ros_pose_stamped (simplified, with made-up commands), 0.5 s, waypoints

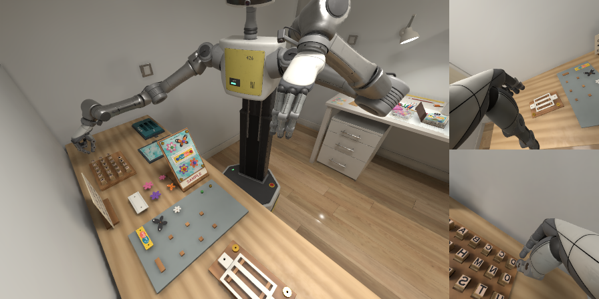R 749 -586 109, -1 0 -100, 95 -30 -1, 0, tips 17 39 132, 18 59 133, 6 47 78, -10 44 69. L 593 356 474, 0 0 -100, -100 0 0, 104, tips 9 10 133, 25 -112 135, 7 -113 135, -11 -113 131. Base. Camera 1015 451 712, -65 -43 -63, -52 85 -4
right_pose: {position: {x: 0.7493, y: -0.5864, z: 0.1089}, orientation: {x: -0.807, y: -0.591, z: 0.002, w: 0.005}}
right_gripper: {position: 0.0000}
right_thumb: {thumb_x: 0.0169, thumb_y: 0.0393, thumb_z: 0.1322}
right_index: {index_x: 0.0179, index_y: 0.0592, index_z: 0.1327}
right_middle: {middle_x: 0.0065, middle_y: 0.0472, middle_z: 0.0785}
right_ring: {ring_x: -0.0103, ring_y: 0.0437, ring_z: 0.0694}
left_pose: {position: {x: 0.5931, y: 0.3559, z: 0.4739}, orientation: {x: 0.707, y: -0.707, z: -0.001, w: 0.001}}
left_gripper: {position: 0.1037}
left_thumb: {thumb_x: 0.0088, thumb_y: 0.0099, thumb_z: 0.1331}
left_index: {index_x: 0.0249, index_y: -0.1125, index_z: 0.1348}
left_middle: {middle_x: 0.0065, middle_y: -0.1126, middle_z: 0.1353}
left_ring: {ring_x: -0.0113, ring_y: -0.1132, ring_z: 0.1313}
base: {forward: 0.0000, left: 0.0000, turn_left: 0.000}

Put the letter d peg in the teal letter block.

right_pose: {position: {x: 0.7597, y: -0.5917, z: 0.0789}, orientation: {x: -0.807, y: -0.591, z: -0.003, w: 0.000}}
right_gripper: {position: 0.0102}
right_thumb: {thumb_x: 0.0154, thumb_y: 0.0314, thumb_z: 0.1348}
right_index: {index_x: 0.0165, index_y: 0.0694, index_z: 0.1352}
right_middle: {middle_x: 0.0062, middle_y: 0.0467, middle_z: 0.0805}
right_ring: {ring_x: -0.0103, ring_y: 0.0430, ring_z: 0.0711}
left_pose: {position: {x: 0.5928, y: 0.3558, z: 0.4741}, orientation: {x: 0.707, y: -0.707, z: -0.001, w: 0.001}}
